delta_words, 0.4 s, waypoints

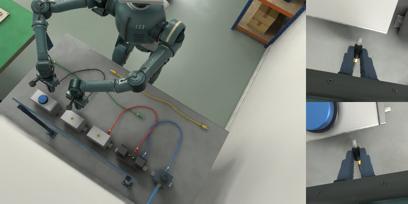R -451 1337 549, -9 98 -17, -85 1 52, 14. L -292 1339 451, -10 98 -15, -85 -1 53, 13. Base. Camera 1392, 9 94 34, 100 -9 0

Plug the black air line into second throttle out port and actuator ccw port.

R left 10 near 10 cw 1 tipleft 1 close 13 L left 4 near 14 tipaway 0 close 13 B500500500
